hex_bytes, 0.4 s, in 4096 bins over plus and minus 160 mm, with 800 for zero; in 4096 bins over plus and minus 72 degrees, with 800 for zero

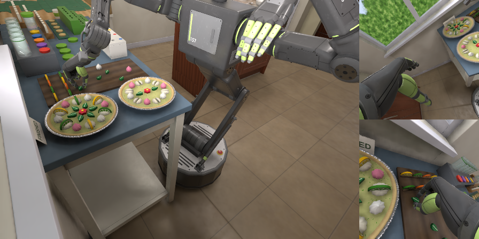R -359 449 651, -1 100 1, -100 -1 1, 5, tips 15 31 125, 16 58 126, 6 44 72, -10 40 63, -22 39 57. L 209 194 506, 0 100 0, 69 0 73, 96, tips 15 12 123, 21 -106 124, 4 -106 125, -13 -107 122, -28 -104 102. Base. Camera 1339, 5 68 74, 100 -8 0

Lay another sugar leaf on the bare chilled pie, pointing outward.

80D75F66C8008007F2FFF8008008008008008008008008008008008008008008008018057FE800800800000800800800800800800800800800800800800800800800800800800
